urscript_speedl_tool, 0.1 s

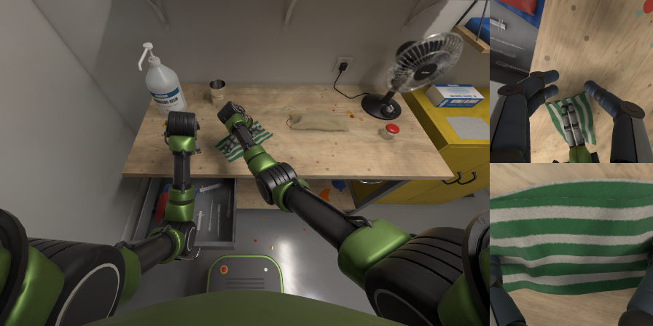R -5 739 589, 0 100 0, -78 0 -63, 126, tips 0 -101 128, 12 101 129, -12 103 128. L -210 626 477, -2 100 9, -29 -9 95, 35, tips 0 26 145, 12 -25 147, -12 -25 147. Base. Head 0 58. Camera 1639, 0 85 53, 100 0 0

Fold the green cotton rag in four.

speedl(in_tool([0.010, 0.005, 0.001, 0.05, 0.06, -0.43]), a=5) # right
rq_move(0) # right
set_thumb([0.000, 0.000, 0.000]) # right
set_index([0.000, 0.011, -0.001]) # right
set_middle([0.000, 0.000, 0.000]) # right
speedl(in_tool([0.000, 0.000, 0.000, 0.00, 0.00, 0.00]), a=5) # left
rq_move(185) # left
set_thumb([0.000, 0.000, 0.000]) # left
set_index([0.000, 0.000, 0.000]) # left
set_middle([0.000, 0.000, 0.000]) # left
set_base([0.000, 0.000, 0.00])
set_head([0.00, 0.00])
